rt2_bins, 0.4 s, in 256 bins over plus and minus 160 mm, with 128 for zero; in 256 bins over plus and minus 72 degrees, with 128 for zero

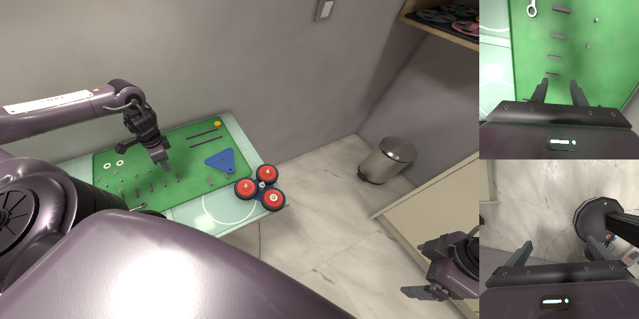R 365 -290 972, 0 1 -100, -97 25 0, 110. L 323 477 898, 0 -1 -100, 50 87 -1, 44. Base. Head 30 54. Camera 117 37 1472, 51 29 -81, 50 -87 0

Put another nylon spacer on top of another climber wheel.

0 128 128 128 128 128 128 0 108 202 126 128 128 128 154 128 128 128 128 128
